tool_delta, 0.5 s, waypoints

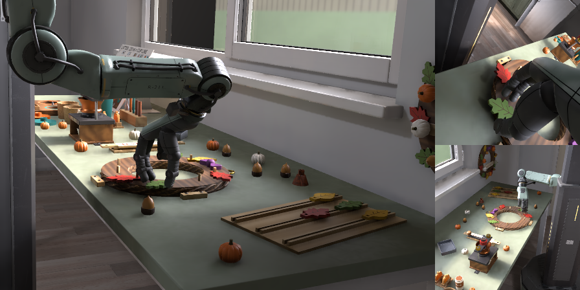R -113 337 1255, -1 100 0, -76 0 65, 46, tips 19 24 149, 30 88 150, 8 89 150, -13 48 79. Base. Camera 380, 1 20 98, 100 -5 0

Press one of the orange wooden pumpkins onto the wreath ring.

R531439463501500532506t500497500i500503500m500503500r500500500 B500500500
